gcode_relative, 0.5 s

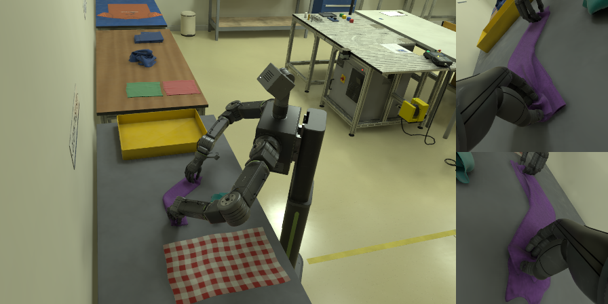R 426 26 15, 1 3 -100, 40 92 3, 17, tips 13 25 104, 18 55 105, 3 55 104, -10 54 103, -23 55 92. L 401 325 15, 2 -2 -100, -55 84 -3, 16, tips 11 -25 105, 16 -53 105, 4 -53 104, -10 -54 102, -23 -54 92. Base. Camera -56 1481 1236, 18 -81 -56, -96 -26 6

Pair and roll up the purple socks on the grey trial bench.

T1 G91 G1 X-2.0 Y-6.0 Z8.2 A0.0 B0.0 C0.0 S53.2
T1 M100 (thumb) -0.1 -14.0 -1.4
T1 M100 (index) 0.0 12.7 -0.6
T1 M100 (middle) 0.1 13.2 -0.5
T1 M100 (ring) 0.0 8.9 0.1
T1 M100 (little) -0.1 8.1 0.1
T2 G91 G1 X-2.6 Y5.6 Z2.3 A0.0 B0.0 C0.0 S48.7
T2 M100 (thumb) 1.5 6.1 -1.1
T2 M100 (index) 1.4 -12.3 -0.5
T2 M100 (middle) 0.0 -13.1 -0.8
T2 M100 (ring) 0.0 -8.6 0.1
T2 M100 (little) -0.1 -8.9 -0.4
